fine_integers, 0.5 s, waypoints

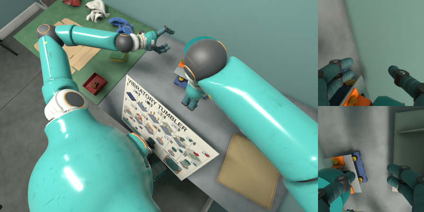R 431 -28 280, 19 3 -98, -98 -9 -20, 54, tips 0 -36 146, 12 35 147, -12 35 146. L 586 300 168, 87 -16 -47, 46 -7 88, 59, tips 0 39 145, 12 -38 147, -12 -37 147. Base. Camera 239 -116 728, 14 31 -94, 75 -65 -10
43135,-2799,27964,-22029,20132,-1884,5397,0,-3581,14576,1151,3529,14689,-1151,3524,14638,58649,29962,16834,16536,14049,8315,5915,0,3866,14546,1151,-3782,14655,-1151,-3737,14674,0,0,0

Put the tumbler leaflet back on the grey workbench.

32392,1129,32591,-23111,21326,-33,5378,0,-3591,14573,1151,3541,14686,-1152,3482,14714,58646,29962,16814,16534,14052,8316,5965,0,3894,14548,1151,-3853,14652,-1152,-3772,14676,9,4,-2
